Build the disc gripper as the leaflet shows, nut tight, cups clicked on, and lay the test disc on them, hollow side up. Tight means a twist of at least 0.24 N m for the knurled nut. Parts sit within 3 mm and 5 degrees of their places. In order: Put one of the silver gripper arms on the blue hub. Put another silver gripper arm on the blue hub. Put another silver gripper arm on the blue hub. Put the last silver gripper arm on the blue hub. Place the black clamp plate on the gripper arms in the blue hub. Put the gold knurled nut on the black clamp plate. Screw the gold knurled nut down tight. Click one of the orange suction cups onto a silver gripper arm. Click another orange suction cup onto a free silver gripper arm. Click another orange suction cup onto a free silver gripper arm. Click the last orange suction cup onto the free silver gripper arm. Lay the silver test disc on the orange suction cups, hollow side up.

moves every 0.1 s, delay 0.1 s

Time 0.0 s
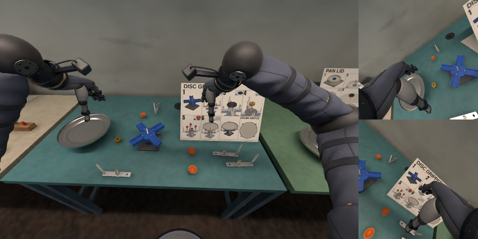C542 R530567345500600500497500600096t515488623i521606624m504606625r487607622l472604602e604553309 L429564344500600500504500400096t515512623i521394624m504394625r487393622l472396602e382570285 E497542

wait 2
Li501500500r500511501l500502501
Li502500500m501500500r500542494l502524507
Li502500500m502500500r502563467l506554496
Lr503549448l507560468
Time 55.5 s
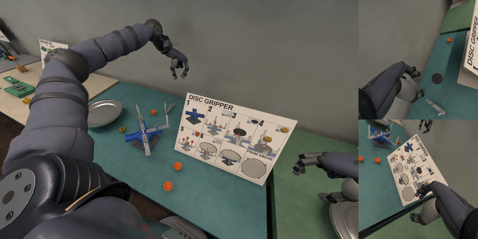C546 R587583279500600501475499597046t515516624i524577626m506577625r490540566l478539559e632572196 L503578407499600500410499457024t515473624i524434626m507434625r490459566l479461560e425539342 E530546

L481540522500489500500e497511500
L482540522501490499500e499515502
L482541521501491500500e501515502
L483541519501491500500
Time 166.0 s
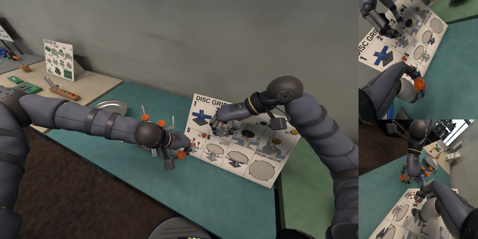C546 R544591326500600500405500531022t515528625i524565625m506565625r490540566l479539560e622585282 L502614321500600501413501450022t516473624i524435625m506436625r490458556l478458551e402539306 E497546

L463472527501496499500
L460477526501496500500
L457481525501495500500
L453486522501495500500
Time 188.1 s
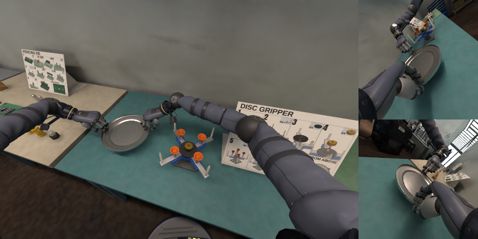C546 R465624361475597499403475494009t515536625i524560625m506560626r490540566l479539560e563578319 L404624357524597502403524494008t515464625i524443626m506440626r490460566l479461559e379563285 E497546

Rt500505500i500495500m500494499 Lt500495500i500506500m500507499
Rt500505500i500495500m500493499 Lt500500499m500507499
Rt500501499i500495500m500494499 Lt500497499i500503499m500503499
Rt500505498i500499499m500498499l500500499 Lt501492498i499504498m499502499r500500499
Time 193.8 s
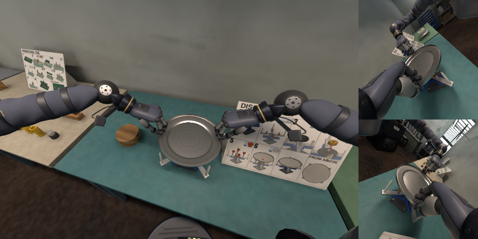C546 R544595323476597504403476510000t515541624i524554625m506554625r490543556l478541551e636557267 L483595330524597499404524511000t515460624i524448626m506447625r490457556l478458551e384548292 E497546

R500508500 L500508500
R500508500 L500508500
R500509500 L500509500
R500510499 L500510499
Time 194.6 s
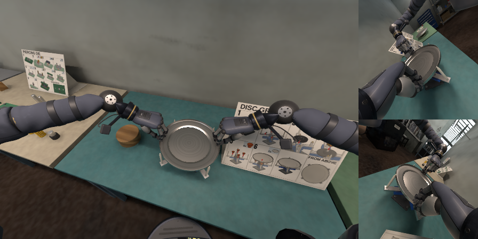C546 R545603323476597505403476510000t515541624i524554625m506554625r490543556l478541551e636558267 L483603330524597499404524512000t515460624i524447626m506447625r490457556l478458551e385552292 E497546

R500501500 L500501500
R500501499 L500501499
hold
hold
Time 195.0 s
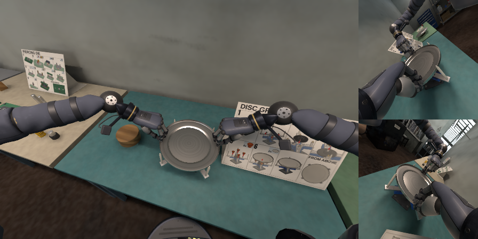C546 R545604323476597505403476510000t515541624i524554625m506554625r490543556l478541551e636559267 L483604330524597499404524512000t515460624i524448626m506447625r490457556l478458551e385553292 E497546

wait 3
R500500500t500506498i499498499m500497499 L500500500t500494498i499505499m500501500
Rt500499500i500499500m500499500 Lt500501500i500501500m500501500
Rt500498500i500501500m500501500 Lt500502500i500499500m500498500
Rt500498500i500503500m500503500 Lt500502500i500495500m500497500
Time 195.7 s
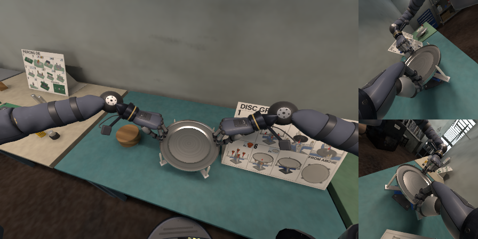C546 R545604323476597505403476510000t515540625i524554625m506555626r490543556l478541551e636559267 L484604330524597499404524512000t515461624i524447626m506447625r490457556l478458551e385553292 E497546

Rt500497500i500504500m500504500 Lt500503500i500494500m500495500
Rt500491500i500508500m500508500r500499502l500499501 Lt500507500i500491500m500492500r500501502l500501501
Rt500490500i500508500m500508500r500497503l501497503 Lt500509500i500492499m500491500r501504504l501502505
Rr500498506l501498505 Lr500501505l500501503
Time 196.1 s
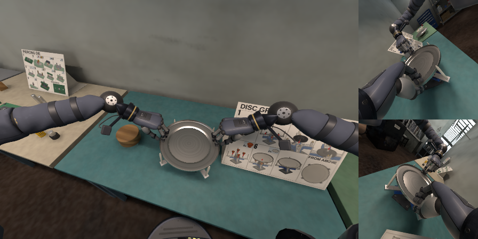C546 R545604323476597505403476510012t515534625i524561625m506561625r490542557l478541551e636559267 L484604330524597499404524512012t515466624i524439626m506439625r490458557l478459552e385553292 E497546

Rr500499504 Lr500501503l501501505
Lr500499504l501501504
Rr500500502l500500502
Lr500499503l500501502
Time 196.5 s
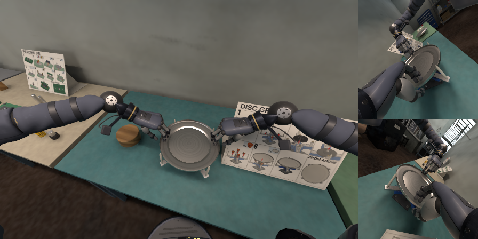C546 R545604323476597505403476510021t514529625i524565625m506565625r490541562l478539556e636559267 L483604330524597499404524512022t514471624i524435625m506435625r490459562l479460558e385553292 E497546

R500498500r500500502l500500502 L500498500r500500502
R500494500r500500502l501500502 L500494500l500500501
R500487500t501492500i500508501m500508500r500500502 L499487500t501508500i500491500m501492500r500501501
R502479499t501488500i500512501m500512500r500500502 L498479500t501512500i500488500m501489500r500501501
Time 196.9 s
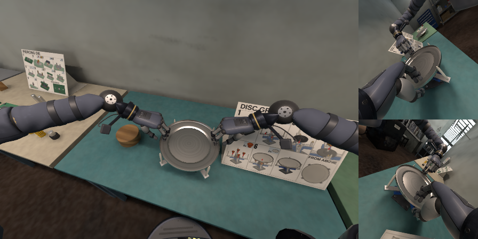C546 R545602323476597505403476510022t515528625i524565625m506566625r490540564l479539559e636558267 L483602330524597499404524512022t515472624i524435625m506434625r490459565l478461559e385552292 E497546

R508472499t500490500i500510500l500500501 L492472500t500510500
R517468498 L483468501e490485488
R526471497 L473470502
R534479496 L466478503
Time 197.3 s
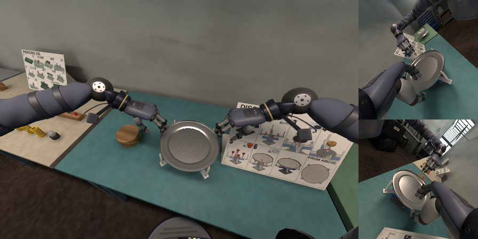C546 R550591323476597505403476510045t515517625i524576625m506577626r490540566l479539560e637556264 L478590330524597499404524512044t515483624i524423625m507424625r490460566l478461559e382549289 E497546

R533487496 L467487503500500500500
R525493498 L475494503
R514498500 L486498502
R506500501 L494500501
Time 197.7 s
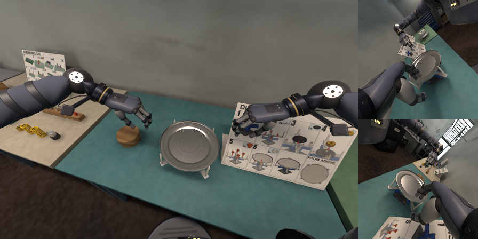C546 R562586321476597505404476510045t515517625i524577625m506577626r490540566l479539560e640552254 L466586332524597499404524512045t515483624i524423625m507424625r490460566l478461559e377548282 E497546

hold
hold
hold
hold
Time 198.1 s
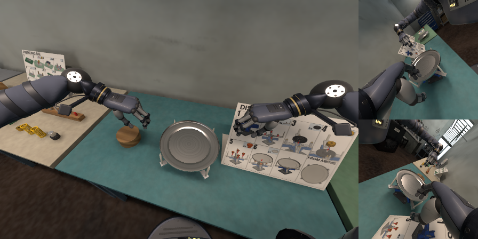C546 R563586321476597505403476510045t515517625i524577625m506577626r490540566l479539560e640552254 L465586332524597499404524512045t515483624i524423625m507424625r490460566l478461559e377548281 E497546

hold
hold
hold
hold
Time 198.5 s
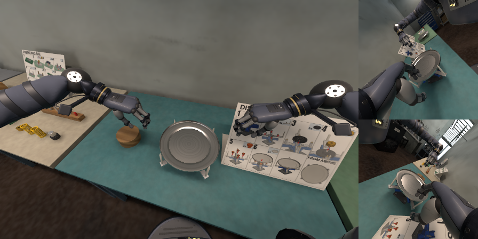C546 R563586321476597505403476510045t515517625i524577625m506577626r490540566l479539560e640552254 L465586332524597499404524512045t515483624i524423625m507424625r490460566l478461559e377548281 E497546

hold
hold
hold
hold
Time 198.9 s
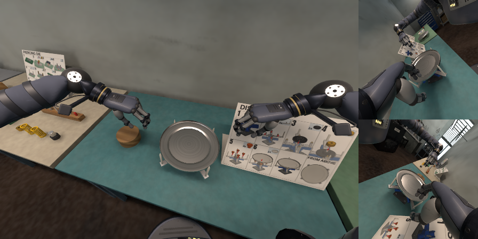C546 R563586321476597505403476510045t515517625i524577625m506577626r490540566l479539560e640552254 L465586332524597499404524512045t515483624i524423625m507424625r490460566l478461559e377548281 E497546

done
